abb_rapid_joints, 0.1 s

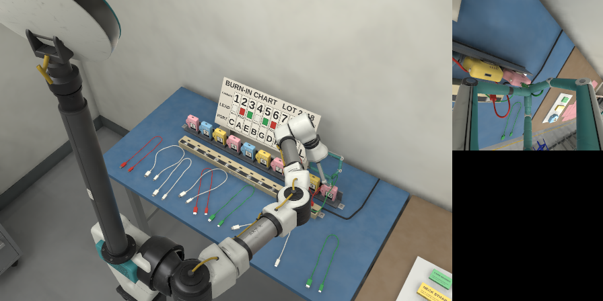R joints 90 17 -99 56 67 -96 134, 769 -275 890, 7 -51 -86, -7 -86 51, 0, tips 0 0 165, 8 4 168, -7 5 167. Torso joints 319. Base. Camera -284 -604 2300, 51 41 -75, 59 -81 -4
MoveAbsJ [89.8,16.6,-99.4,56.3,66.7,-96.4,133.7], vmax, fine, tool0;
g_MoveTo 0.0;
Set_thumb [0.0,-0.1,165.1];
Set_index [7.8,4.0,167.5];
Set_middle [-7.1,4.7,167.3];
Set_torso [318.6];
Set_base [0.0,0.0,0.0];

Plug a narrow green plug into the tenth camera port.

MoveAbsJ [89.9,18.4,-98.3,58.8,66.7,-95.4,134.9], vmax, fine, tool0;
Set_thumb [0.0,5.8,161.9];
Set_index [-3.3,-1.3,160.9];
Set_middle [3.7,-2.0,160.8];
Set_base [0.1,-0.1,0.0];
